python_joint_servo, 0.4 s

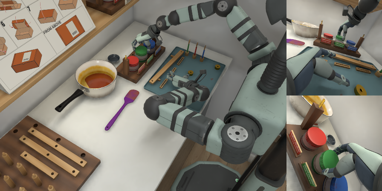R joints 126 15 15 77 6 -16 -34, 662 -206 84, 2 -4 -100, 94 34 1, 56, tips 14 6 104, 19 75 105, 5 75 105, -9 37 47. L joints 82 0 67 111 6 84 8, 428 -184 50, 38 -83 -40, -91 -42 -1, 79, tips 12 7 104, 19 -82 106, 6 -86 105, -8 -34 55. Torso joints 696. Base. Camera 117 731 971, 32 -57 -76, -85 -52 3
right.servo_j([2.202, 0.266, 0.269, 1.335, 0.100, -0.275, -0.590])
right.gripper.move(0.056)
right.move_thumb(0.014, 0.006, 0.104)
right.move_index(0.019, 0.075, 0.105)
right.move_middle(0.005, 0.075, 0.105)
right.move_ring(-0.009, 0.037, 0.047)
left.servo_j([1.435, 0.000, 1.163, 1.938, 0.104, 1.462, 0.147])
left.gripper.move(0.079)
left.move_thumb(0.012, 0.007, 0.104)
left.move_index(0.019, -0.082, 0.106)
left.move_middle(0.006, -0.086, 0.105)
left.move_ring(-0.008, -0.034, 0.055)
torso.move(0.696)
base.move(0.000, 0.000, 0.000)

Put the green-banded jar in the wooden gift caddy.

right.servo_j([2.183, 0.266, 0.267, 1.337, 0.094, -0.256, -0.592])
right.gripper.move(0.041)
right.move_thumb(0.014, 0.036, 0.099)
right.move_index(0.017, 0.057, 0.103)
right.move_middle(0.005, 0.061, 0.103)
left.move_thumb(0.013, 0.007, 0.105)
left.move_index(0.020, -0.086, 0.105)
